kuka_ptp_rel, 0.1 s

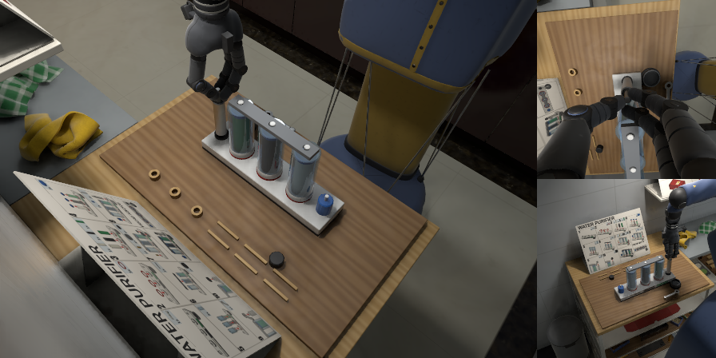R joints 131 42 -121 126 -71 23 2, 616 -213 188, 0 0 -100, -98 22 0, 0, tips 0 -12 176, 15 11 178, -15 2 175. Torso joints 572. Camera 1069 230 760, -48 -32 -82, -60 80 4

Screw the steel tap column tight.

PTP_REL {A1 -0.41, A2 0.09, A3 0.46, A4 -0.29, A5 -0.44, A6 0.15, A7 10.35}
